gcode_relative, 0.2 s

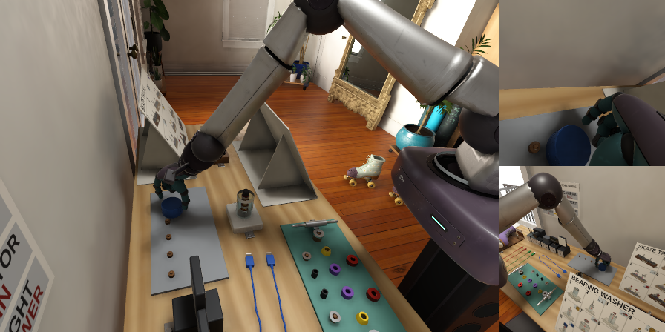R 652 -191 51, 0 0 -100, 87 -49 0, 47, tips 15 4 124, 15 90 125, 7 43 74, -10 41 66, -21 39 59. Base. Camera 497 379 562, -7 -83 -56, -100 3 8

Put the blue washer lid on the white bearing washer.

G91 G1 X0.7 Y-0.4 Z-0.4 A0.0 B0.0 C0.0 S47.0
